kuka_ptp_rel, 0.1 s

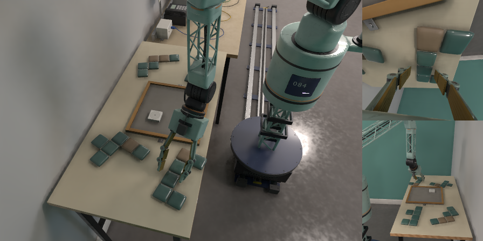R joints 45 58 124 -27 -40 -2, 658 -493 38, 60 -19 -78, 29 96 0, 85. Torso joints 237. Base. Camera 1106 -345 915, -62 -15 -77, -23 97 -1

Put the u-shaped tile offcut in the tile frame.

PTP_REL {A1 0.12, A2 0.15, A3 0.18, A4 0.13, A5 -0.18, A6 -0.39}
